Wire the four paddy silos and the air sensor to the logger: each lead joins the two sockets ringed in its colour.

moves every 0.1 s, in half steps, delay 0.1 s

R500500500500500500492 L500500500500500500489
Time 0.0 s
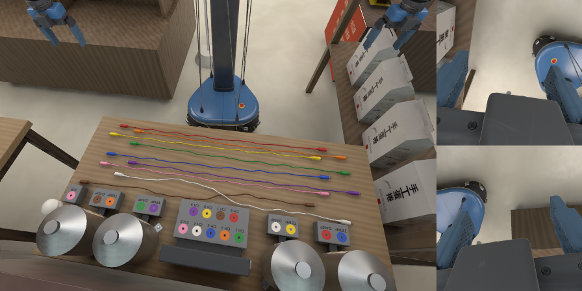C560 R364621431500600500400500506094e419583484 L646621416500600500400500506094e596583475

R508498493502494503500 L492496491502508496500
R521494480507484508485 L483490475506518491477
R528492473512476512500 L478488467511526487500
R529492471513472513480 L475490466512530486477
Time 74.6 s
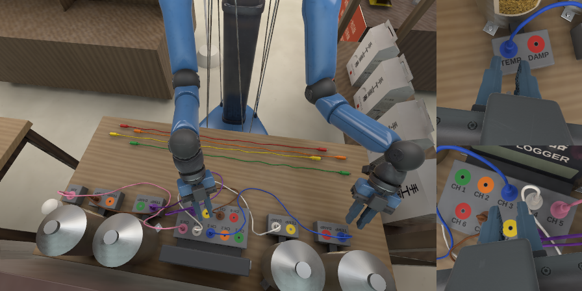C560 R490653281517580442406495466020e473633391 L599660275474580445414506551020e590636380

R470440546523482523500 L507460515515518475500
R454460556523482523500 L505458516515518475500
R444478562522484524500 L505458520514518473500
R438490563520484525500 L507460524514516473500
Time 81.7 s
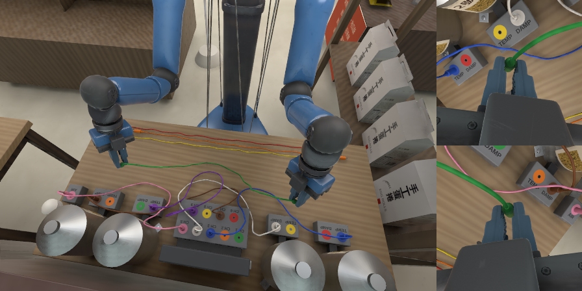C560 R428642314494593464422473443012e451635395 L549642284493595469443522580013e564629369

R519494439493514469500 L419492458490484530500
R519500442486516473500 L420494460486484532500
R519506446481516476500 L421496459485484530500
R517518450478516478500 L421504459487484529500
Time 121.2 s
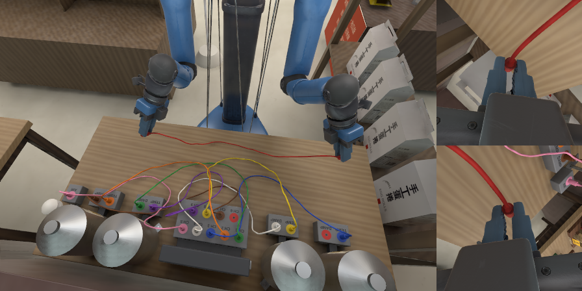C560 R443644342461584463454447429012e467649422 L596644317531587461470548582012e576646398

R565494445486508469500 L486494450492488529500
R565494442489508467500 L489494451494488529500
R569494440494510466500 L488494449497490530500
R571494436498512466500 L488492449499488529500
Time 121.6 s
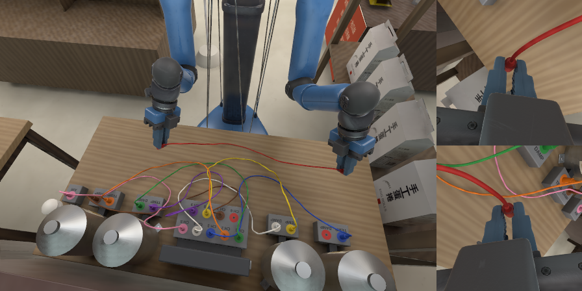C560 R455643331477587457439452437012e468646415 L593643307517590459454544577012e578643391

R574494434501512467500 L487494447503488528500
R574494434505512469500 L487494444506488529500
R574494434507512473500 L486494443503486528500
R576494433506514475500 L485494441502484527500
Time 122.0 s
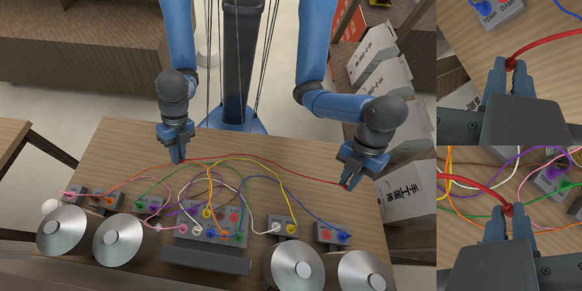C560 R474642314496591460422472444012e472638398 L590642293499593462437528572012e582635377

R576494433500514477500 L485494441497484525500
R576494433489514478500 L485496441489484525500
R576494436483514480500 L485504444485484525500
R577496437480514479500 L484512447485484525500
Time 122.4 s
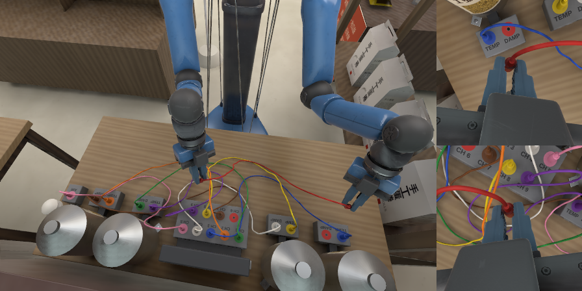C560 R491641299508590457412486454012e477632389 L586641280485590458424517563012e584631371

R577504437480514479500 L487524452487484524500
R572518438480514479500 L491536459487484524500
R558546449479514480500 L495552473485484525500
R542570465480512482500 L497564488486484523500
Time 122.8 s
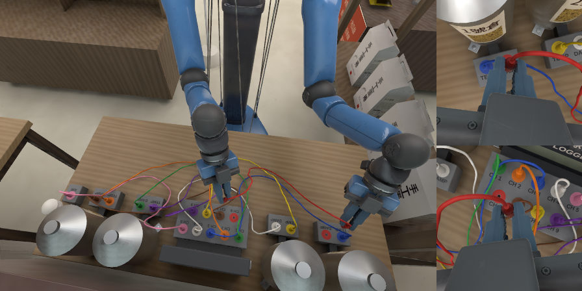C560 R508643285516581444406494465012e482631389 L584648269474581447414506551012e585633374

R520580483486508488500 L499570498490488515500
R503578498491506494500 L501568502494494509500
R497560502495502496500 L502552503
R497538502 L501534502
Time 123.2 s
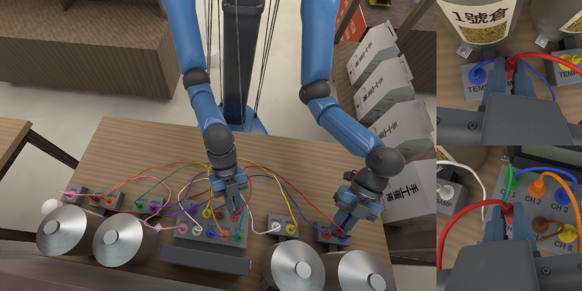C560 R512658282519575437404499471012e481635394 L584661268470575441411500545012e585636379

R498516501 L501518502
hold
hold
hold
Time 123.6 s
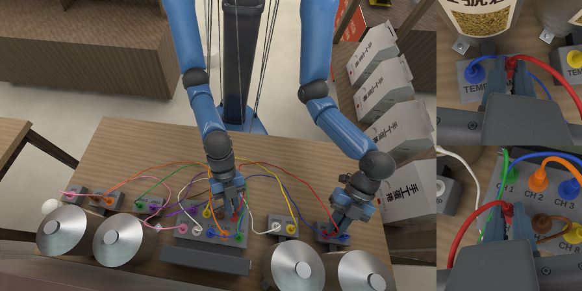C560 R512664282519574436404500471012e481636396 L584666269470574440411500545012e585637381

hold
hold
R499512498 L497510499500498500500
R501522497500502500500 L497520499
R499524498 L498524501
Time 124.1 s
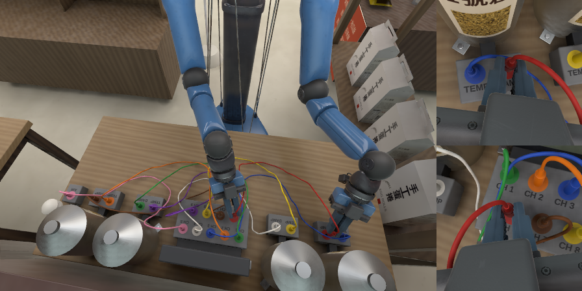C560 R511665282519574436404500471012e481636396 L584667269471574440410500544012e584638381

R498524501 L500524500
R499536503 L500534500
R498548501 L500546500503500501500
R498548501 L500544500
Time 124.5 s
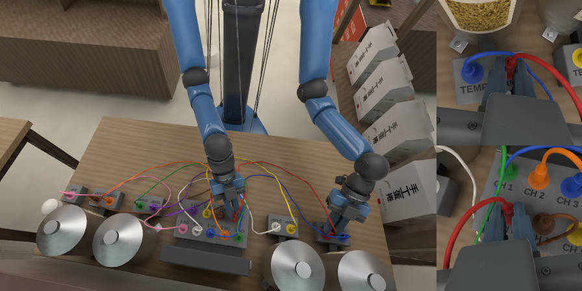C560 R511668282519572433404500472012e480636397 L584671269470573438410501544012e584638382

R500534500 L500534500
R500514500 L498514501
R500496500 L498496501
R499494498 L498494501
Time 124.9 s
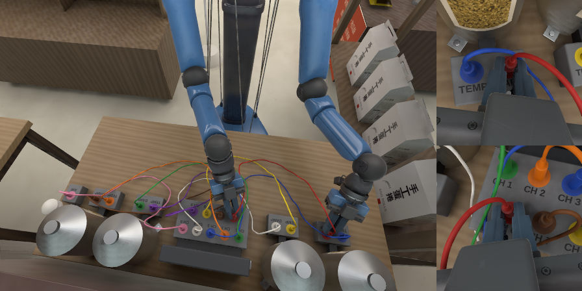C560 R511669282519573435404500472012e480637397 L584671269470573439410500544012e584638382

R499496498
L500496500
hold
hold
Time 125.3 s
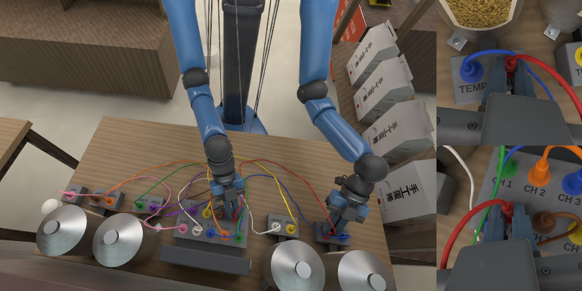C560 R511669282519575436404500472012e480636396 L584671269471575440410500544012e584638381

R500498500500500500510 L500496500500500500510
R500500500500500500508 L500498500500498500508
hold
hold
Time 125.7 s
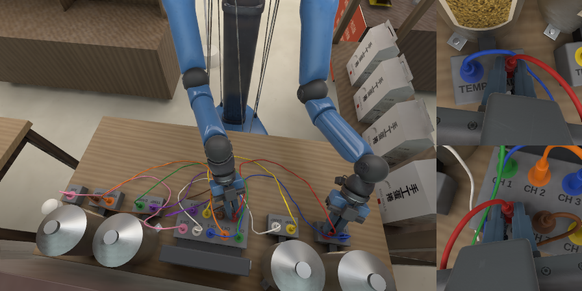C560 R511669282519575436404500472012e481636396 L584671269471575440410500543013e584638381

hold
R499496503 L499500503
R496482516 L502492508
R491464531 L508482516
